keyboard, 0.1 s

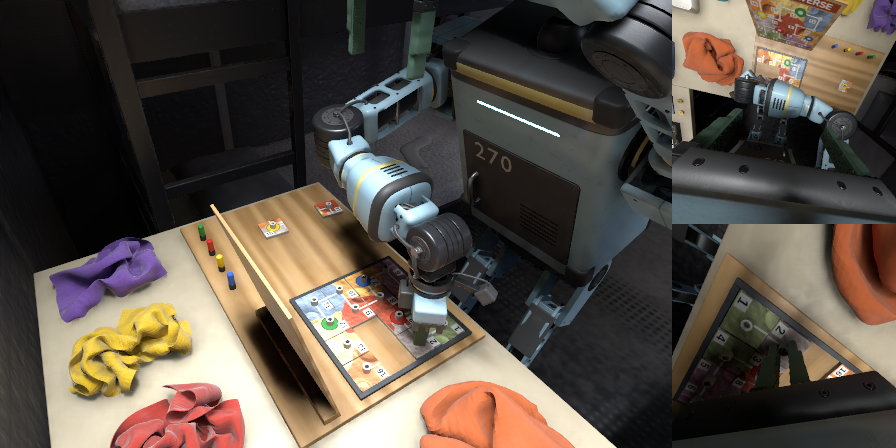R 149 602 475, 0 100 0, -13 0 -99, 13. L 62 158 558, 0 100 0, -54 0 84, 110. Base. Camera 637, 0 61 79, 100 -1 0

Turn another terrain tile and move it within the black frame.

R> w1 z15
